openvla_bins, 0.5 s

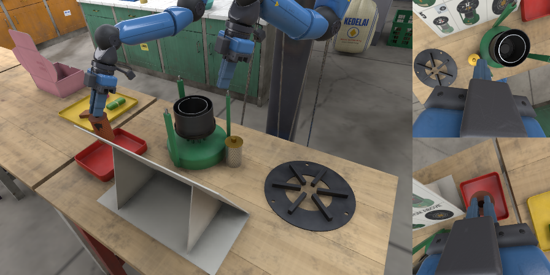R -345 -82 820, -28 91 30, -73 -41 55, 14. L 45 -145 697, -24 84 49, -47 -54 69, 0. Base. Camera 639, -7 -76 -65

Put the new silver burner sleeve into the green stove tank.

128 128 128 128 128 128 0 148 164 149 127 157 168 35 128 128 128
